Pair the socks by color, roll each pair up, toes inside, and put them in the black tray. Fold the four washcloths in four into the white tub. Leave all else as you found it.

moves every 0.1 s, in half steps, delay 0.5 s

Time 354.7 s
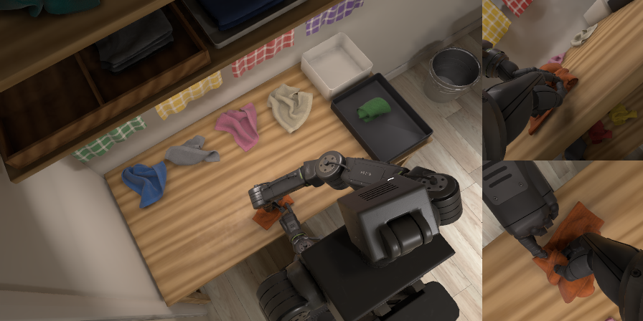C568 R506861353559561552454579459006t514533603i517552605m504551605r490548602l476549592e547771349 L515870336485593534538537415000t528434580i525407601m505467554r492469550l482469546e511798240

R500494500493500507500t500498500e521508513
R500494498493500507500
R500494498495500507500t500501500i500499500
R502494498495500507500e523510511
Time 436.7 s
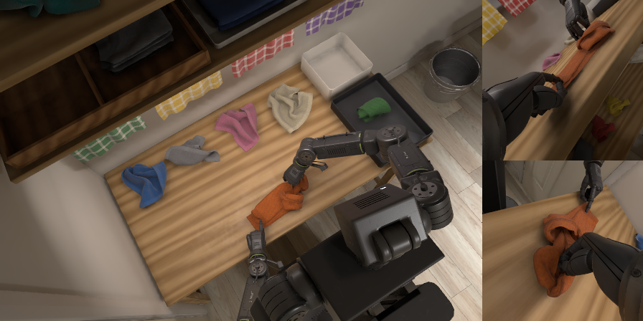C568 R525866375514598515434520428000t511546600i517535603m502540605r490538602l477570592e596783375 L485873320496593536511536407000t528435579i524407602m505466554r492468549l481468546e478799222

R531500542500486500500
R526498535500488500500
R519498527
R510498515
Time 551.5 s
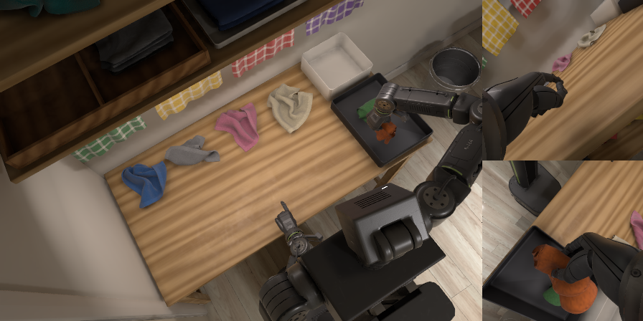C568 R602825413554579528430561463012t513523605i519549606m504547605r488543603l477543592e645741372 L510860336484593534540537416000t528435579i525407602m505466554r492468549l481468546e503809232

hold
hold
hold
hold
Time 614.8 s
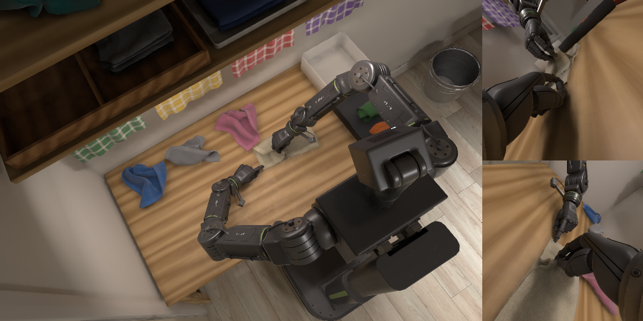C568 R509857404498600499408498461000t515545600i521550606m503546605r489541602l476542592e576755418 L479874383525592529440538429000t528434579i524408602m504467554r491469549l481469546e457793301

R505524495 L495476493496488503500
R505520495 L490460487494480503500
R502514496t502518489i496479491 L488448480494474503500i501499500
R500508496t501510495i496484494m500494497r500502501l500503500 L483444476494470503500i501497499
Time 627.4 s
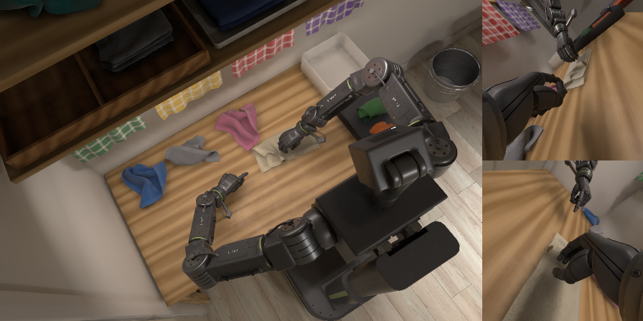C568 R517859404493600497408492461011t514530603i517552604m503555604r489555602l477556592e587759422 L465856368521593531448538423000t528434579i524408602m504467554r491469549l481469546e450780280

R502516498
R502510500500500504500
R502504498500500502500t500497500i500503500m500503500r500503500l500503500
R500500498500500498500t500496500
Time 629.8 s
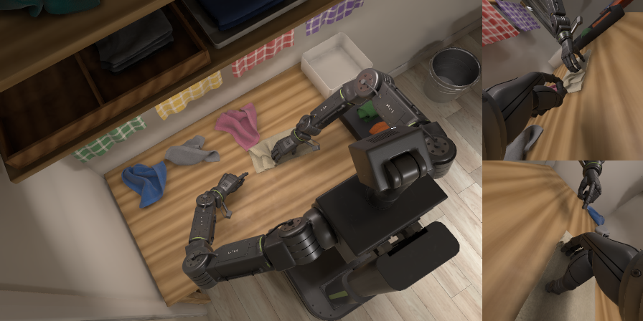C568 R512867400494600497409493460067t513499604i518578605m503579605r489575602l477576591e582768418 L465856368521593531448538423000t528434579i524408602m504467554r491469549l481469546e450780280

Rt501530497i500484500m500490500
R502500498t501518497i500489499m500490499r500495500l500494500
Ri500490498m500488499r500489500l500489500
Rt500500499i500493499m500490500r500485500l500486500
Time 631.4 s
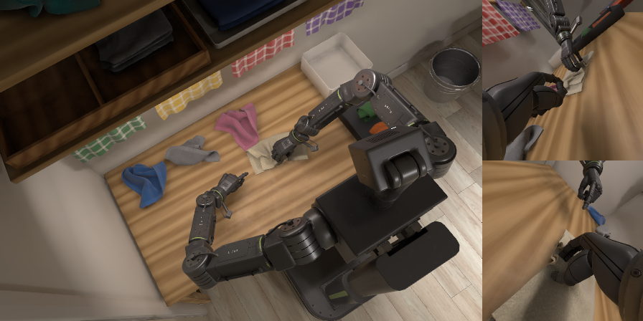C568 R510867399495600497409494460033t513518605i518563606m503564606r489561603l476563593e580767418 L465856368521593531448538423000t528434579i524408602m504467554r491469549l481469546e450780280

R496498498t500484499i500512500m500512500r500511500l500509497
Rt500479497i500513501m500516500r500516500l500512495
R498498498500500496500t500480495i500511500m500514500r500511500l500511495
R495498495503500492500t500485495i500507499r500508500
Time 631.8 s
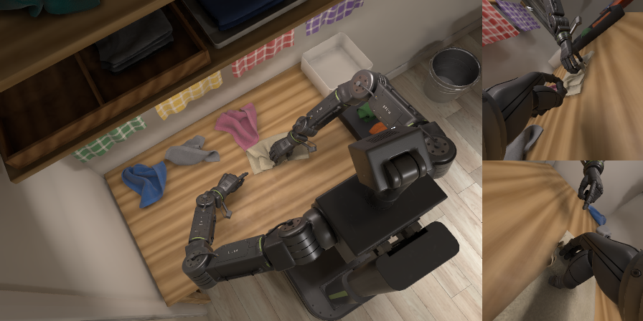C568 R509867398495600498409494460046t513510604i518568605m503569606r489569602l477571592e578767417 L465856368521593531448538423000t528434579i524408602m504467554r491469549l481469546e450780280

R491496493503500488500t500495498
R487494492506500487500t500505502
R487494492505500489500t500508504
R487496492t500507503r500501499
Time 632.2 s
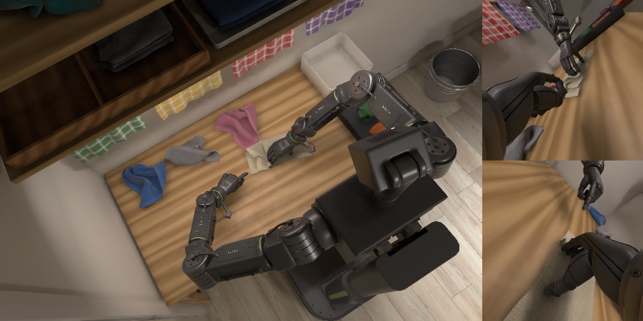C568 R508867398495600498408495460079t513491603i518583606m503583606r489583603l476583588e577767416 L465856368521593531448538423000t528434579i524408602m504467554r491469549l481469546e450780280

R485498492
R481498492
R477498489
R473498487
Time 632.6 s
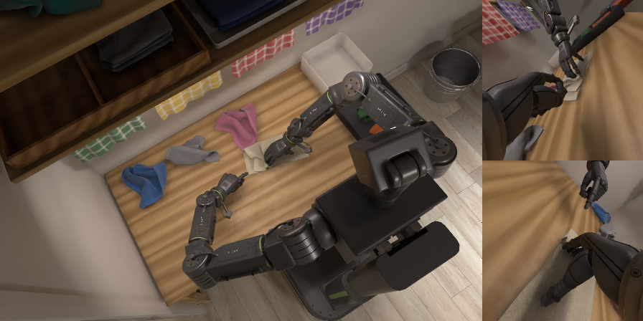C568 R506866397502600500408502460081t513485601i518587605m503589606r489588603l476588586e571763414 L465856368521593531448538423000t528434579i524408602m504467554r491469549l481469546e450780280

R473498487
R475498487r501501500e482510486
R479500489
R485500492
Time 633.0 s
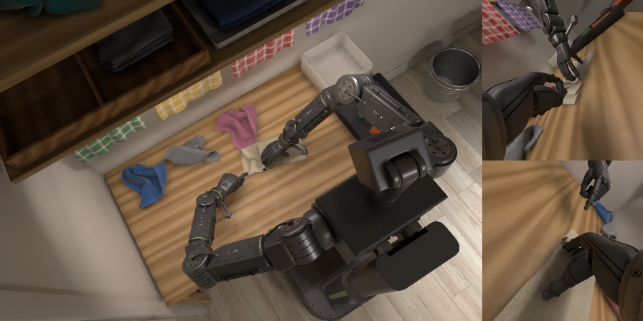C568 R504866396504600501408504460081t513490603i518587605m503589606r489588602l476588586e566761411 L465856368521593531448537423000t528434579i524408602m504467554r491469549l481469546e450780280

R491496495t500504501i500496500m500496499r500495500l500497502
R492486497t500510501i500490500m500490499r499489500l500493504
R494476499t500507501i500490500m500489500r499489500l500492504
R492466501t500505500m500494500r500495500l500497502
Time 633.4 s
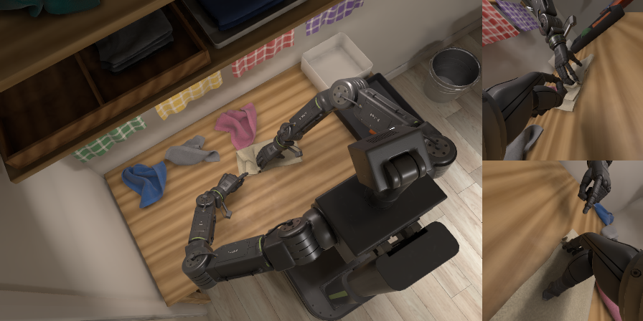C568 R498866394504600501408504460081t513490603i518587605m503589606r490589602l476588586e562761408 L465856368521593531448538423000t528434579i524408602m504467554r491469549l481469546e450780280

R489460505t500504500i500499499m500496500r500497500l500496502e500472504
R487458510t500504500
R484460516i500498500r500495500l500494502
R483466520t500510500i500493500m500496500r500493500l501493501
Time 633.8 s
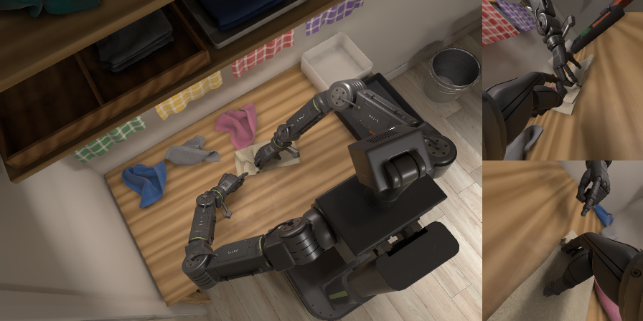C568 R496865393504600501408504460071t513497605i518579607m503582605r489581602l476583589e560762407 L465856368521593531448538423000t528434579i524408602m504467554r491469549l481469546e450780280

R485472520t500501500i500501500m500499500r500501500l500501500e498490500
R490480517i500503500l500502499e502500502
R492488513e506506503
Rr500501500l500501500e502506500
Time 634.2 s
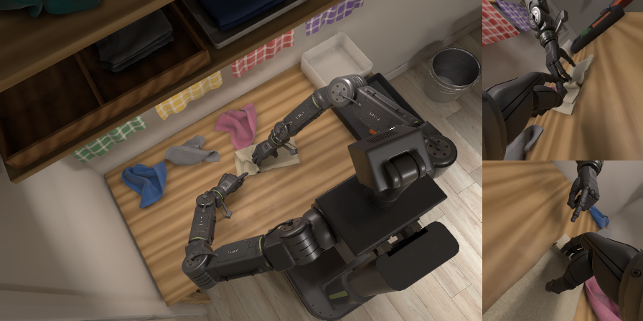C568 R493858394504600501408504460062t513502605i518575605m503576605r489576602l476578591e559757408 L465856368521593531448538423000t528434579i524408602m504467554r491469549l481469546e450780280

R502496502
Rl500504499
hold
hold
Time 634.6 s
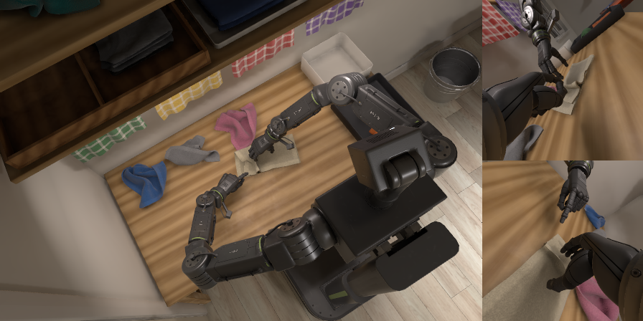C568 R491854397504600501409504460058t513504605i518575605m503575605r489576602l477575592e559754408 L465856368521593531448538423000t528434579i524408602m504467554r491469549l481469546e450780280

R511502495r500497500l500498501
R520506488500504502500t500508500i500495500m500498500
R528510483500506502500t500501500i500498500r500498500l500499500
R535516478500508502500t500506500i500496500m500497500l500499500 L502498500
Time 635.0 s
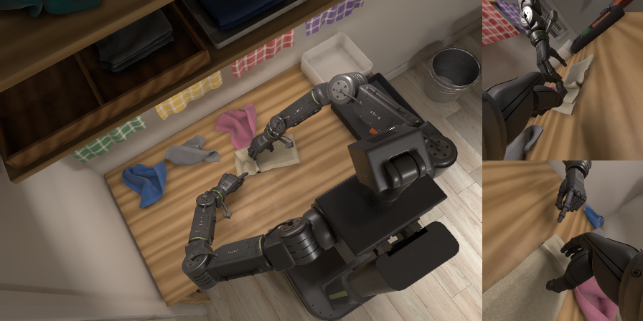C568 R490853398504600501408504460060t513503605i518576605m503575605r489576602l477577591e559754408 L465856368521593531448538423000t528434579i524408602m504467554r491469549l481469546e450780280

R537522478500508502500t500499500i500499500m500499500 L499500508500502500500
R537528478500510502500i500501500l499502499 L498504520
R531534482498510502500i500501500 L494514532500504500500
R526538485498510504500 L493526539500506502500
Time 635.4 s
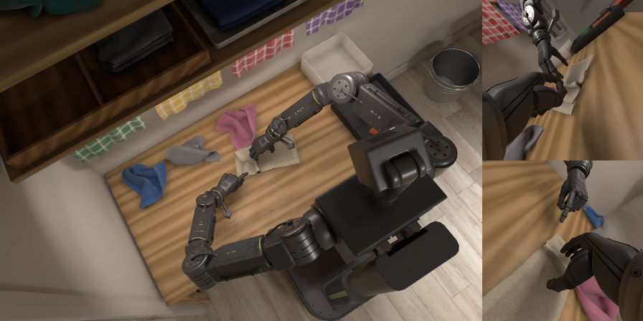C568 R492854397503600501408504461054t513507605i518573605m503574605r489574602l477575592e560754409 L465856368521593531448538423000t528434579i524408602m504467554r491469549l481469546e450780280

R519540490500508504500 L498538536500506502500
R515538492500508502500 L502544531500506502500
R509532495500506502500 L505546521500504500500
R506522497500506502500 L506544513500504500500
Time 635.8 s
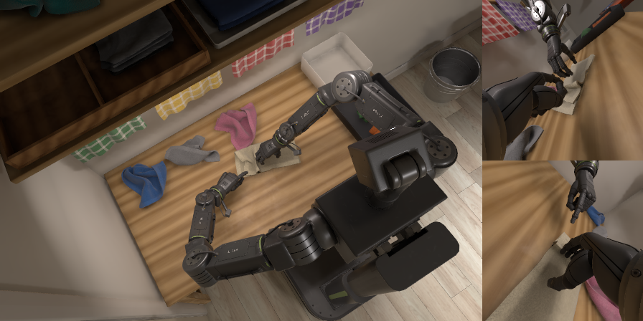C568 R497857394502600501406503465053t513507605i518572605m503573605r489573602l477572593e563755411 L465857370522593531448538424000t528434579i524408602m504467554r491469549l481469546e450781281

R504512497 L505536507500504500500
L506528503
L504520500
R502502498 L504516500
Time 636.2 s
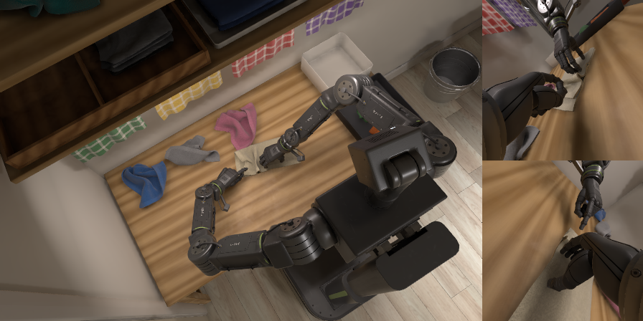C568 R500865392501600500404501471054t513506605i518573605m503573605r489573602l477572592e565761411 L464864376522593530444537426000t528434579i524408602m504467554r491469549l481469546e452786290

L502512500
L502512500
Rm500500501 L502512500
Rt501499499 L502510498
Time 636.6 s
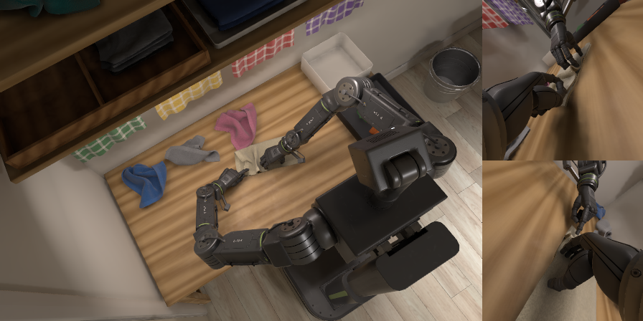C568 R501867392500600500404500473054t512506605i517573605m503573605r489573602l477572592e566764411 L464870378524593530443538427000t528434579i524408602m504467554r491469549l481469546e455791295

L502508498
Li500501500
Rt501500500
hold
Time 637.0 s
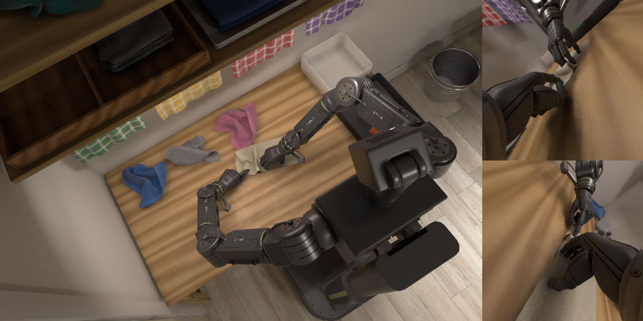C568 R501867392500600500404500473054t512506605i517573605m503573605r489573602l477572592e566764411 L464873378524593529443538427000t528434579i524408602m504467554r491469549l481469546e457793296

Li501503501
Rt501500501
Li501504501
Ri501500500
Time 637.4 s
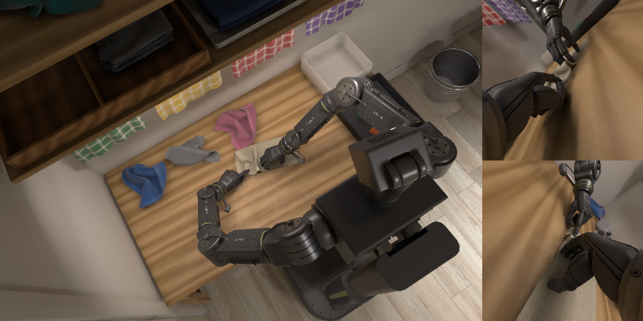C568 R501867392500600500404500473054t512506604i517573605m503573606r489573602l477573592e566764411 L464874378524592530443538427000t528434579i524406601m504467554r491469549l481469546e458794297

hold
Li500504502
Rm500500499 Li500505502
L500500498
L496500498i500505502
L492500497
L486500496i500506502
Rm500500501 L484500496i499507503
Ri500500501 L482500496500500502500
L481500494i498507503
Ri499499500 L481500494i497508503
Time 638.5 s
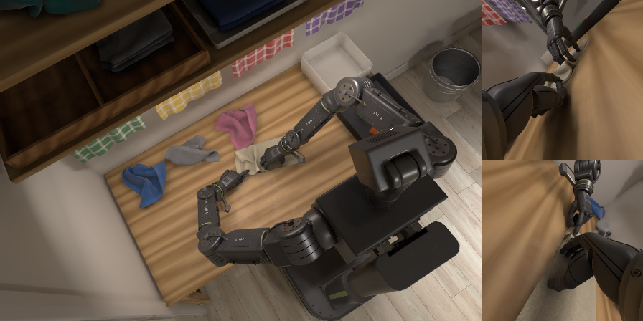C568 R501867392500600500404500473054t512506605i518573605m503573605r489573602l477573592e566764411 L464874378524592530443538427000t528434579i525406601m504467554r491469549l481469546e458794297

Rt501503500m500499500r500495500l500497499 L481500494
Rt501510500i500495500m500497500 L480500496i497508502
Rt501516499i500492500m500495500 L480500496
Rt501513499r500497500l500498500 L482500496
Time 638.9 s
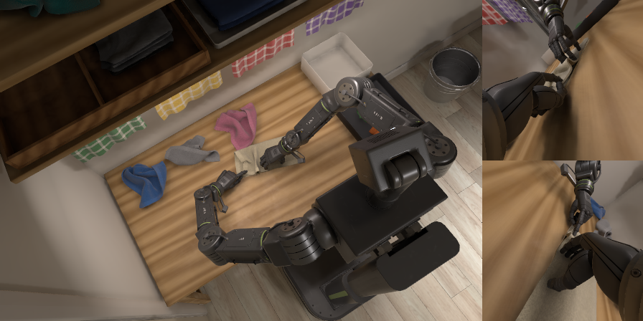C568 R501867392500600500404500473055t512506605i518573606m503573605r489574602l477573592e566764411 L461874377524592530443538427000t528434579i526406601m504467554r491469549l481469546e458794298

Rt500507499i500493499m500494499r500495500l500496500 L484500496
Ri500494499m500494499r500493500l500493500 L488502497
R504502500t500499500m500494500r500493500l500494500 L494500497
Rr500495500l500496500
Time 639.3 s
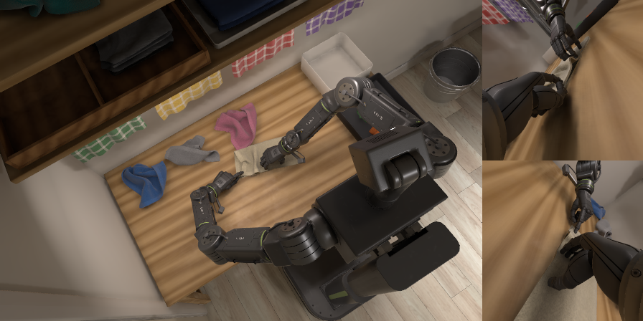C568 R501867391500600500404500473049t513511605i518572606m503573605r489569602l477570592e566764411 L458874376524592530443538427000t528434579i524408602m504467554r491469549l481469546e458794298

Rt500498500i500497500l500497500 Li500505502
Rr500498500 L500500500i500504502
Rr500498500
Rt499498501i500498500
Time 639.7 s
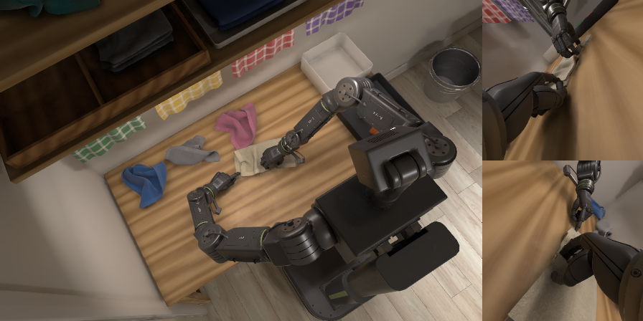C568 R501867391500600500404500473034t513519604i518566605m503567605r489563602l477564592e566764411 L455874376524592530443538427000t528434579i523409602m504467554r491469549l481469546e458794300

Rt499497501 Li499504501
L502490500500498502500
Rt500499500r500498500l500499500 L502478498498494502500
R504498500t500498500i500499500m500499500r500501500l500501501 L501460494498490502500
R502490500t500494500i500503500m500504500r500507500l500507501 L497444490496486501500i500499500
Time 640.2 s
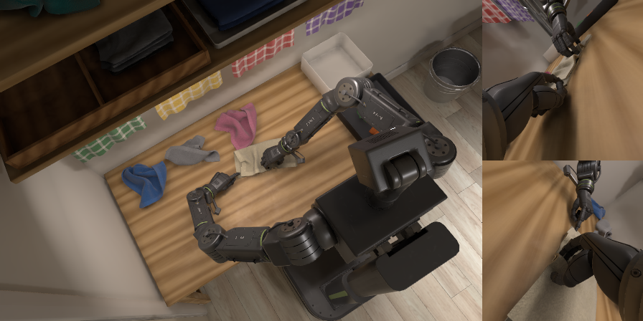C568 R500867391500600500404500473034t513518604i518566605m503565605r489560602l477561592e566765411 L455874375523593530443538427000t528434579i524409603m504467554r491469549l481469546e458794300

R500480504t500489500i500507500m500508500r500513500l500512500 L494434481496484501500i501496499
R495470509500502500500t500490500i500508500m500508500r500511500l500512499 L489434472496482501500
R488470515t500493500r500508499 L486438464498482502500
R481474520500502500500 L481444459498482504500i500499499
R477482523500502500500m500501500r500502500l500502500 L479452455498484502500
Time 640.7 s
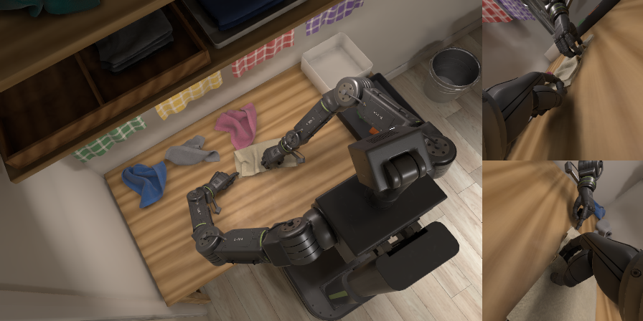C568 R501867392500600500404500473035t513517604i518565605m503564605r489559603l477560592e566764411 L454871375522593530445537425000t528434579i523412603m504467554r491469549l481469546e456792296

R476492527 L479460457496484501500
R476504527500502500500 L483468462496488501500
R479514526 L486476468498490502500
R481520520500502502500 L491486477
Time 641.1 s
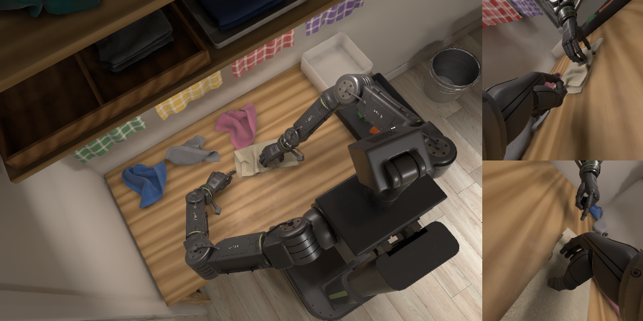C568 R500863393500600500404500474054t513506604i518573605m503573605r489572602l477574592e565761411 L452860371517594529452534419000t528434579i524408603m504467554r491469549l481469546e450782285

R488524515 L496492487
R493524509502502502500
R498522504502502500500
R500514502
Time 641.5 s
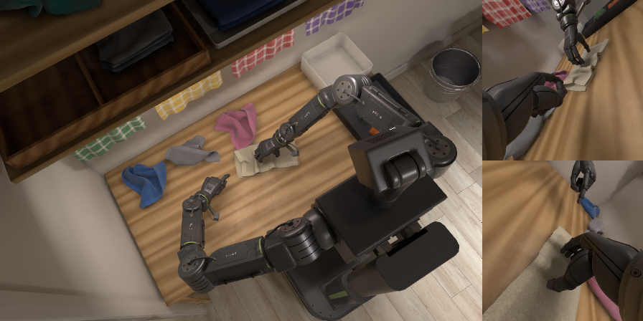C568 R495862397501600500403500474056t513505604i518573605m503573605r489574602l476576591e564760410 L448853364513595529460532414000t528434579i524408602m504467554r491469549l481469546e448774276

hold
R504502500
Rt500501500i500499500m500500501l500499500
Rt500502500m500499500r500495500l500495500
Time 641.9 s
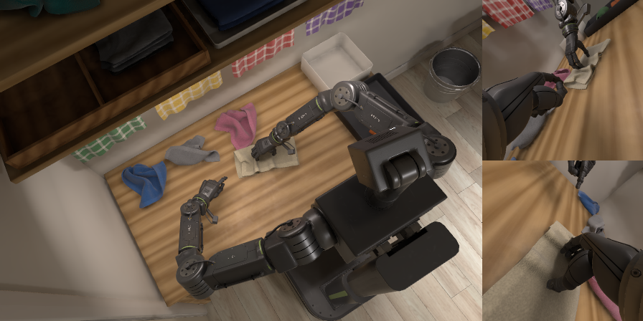C568 R492866400500600499403500475056t513505604i518573605m503573605r489574602l477576591e563766408 L447851361512595529462531413000t528434579i524408602m504467554r491469549l481469546e448772273

Rt500515499i500492500m500496500r500493500l500493500
Rt501528496i499485499m500492499
Rt503536491i499480497m500489498r500495500l500497500
R504502499t503529490i500481496m500487498r500493500l500494500
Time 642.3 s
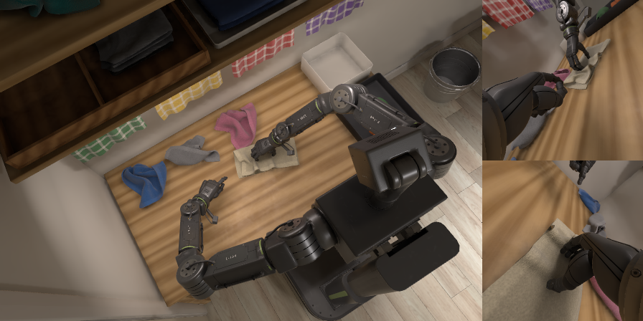C568 R492867401500600500403500476056t513504604i518573605m503573605r489574602l477576591e563768407 L447851361512595529462531413000t528434579i524408602m504467554r491469549l481469546e448772273

Rt501513496i500488498m500489499r500490500l500490500
Rt500504500i500491499m500492500r500490500l500490500
Rt499500501i500493499m500495500r500492500l500492500
Rt500510496i500488497m500492499r500493500l500494500
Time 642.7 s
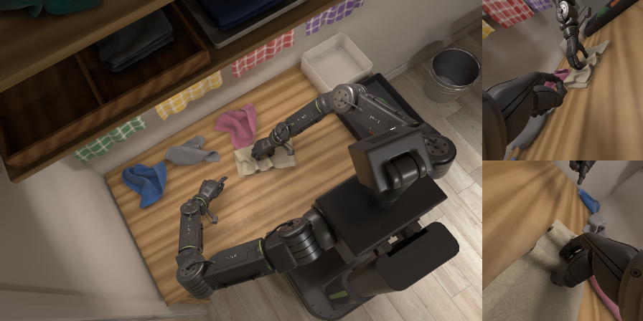C568 R491867401500600500403500476030t513523603i517563605m503568605r489568602l477569592e563768407 L447851361512595529462531413000t528434579i524408602m504467554r491469549l481469546e448772273

Rt500510496
Rt501517492i499485495m500492498l501497500
Rt502519491i499484495m501491498r500497499l501498500
Rt502520490i500484494m501491497r500497499l500497500
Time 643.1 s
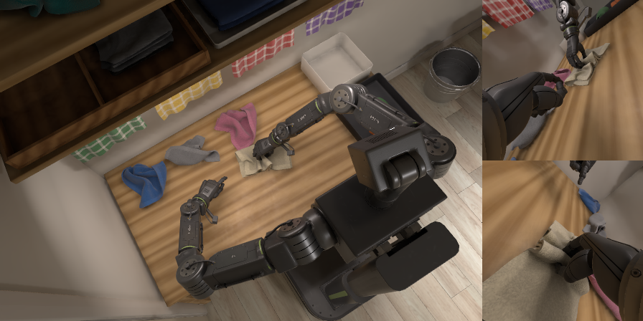C568 R492868401500600500403500476008t515535600i517555604m503557604r489557603l476558592e563768407 L447851361512595529462531413000t528434579i524408602m504467554r491469549l481469546e448772273

Ri500483494m501491497r500496500
Rt502521489i500482493m500490496r500496500l500497500
hold
hold
Rt501522488m501490496l500499500
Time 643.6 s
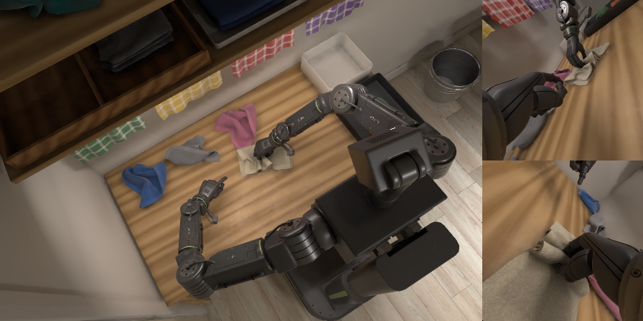C568 R492868401500600500403500476006t514535601i517553604m503554604r489552603l477553592e563768407 L447851361512595529462531413000t528434579i524408602m504467554r491469549l481469546e448772273

Ri497482493
Rr501498499
hold
Ri500481493m500490497r500497500l500499500
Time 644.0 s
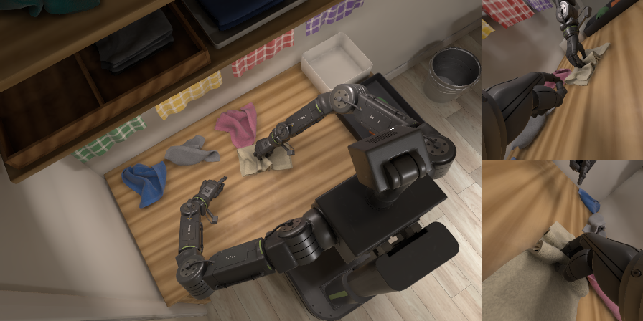C568 R492867401500600500403500476005t515535601i519552605m503553605r489549603l477549592e563768407 L447851361512595529462531413000t528434579i524408602m504467554r491469549l481469546e448772273

R504496500
R506484499t502523488m500489496
R508470497t501524487i496481492r500497499l500499500
R509462495t501525487m501489496
R509458495i498480492l500499500
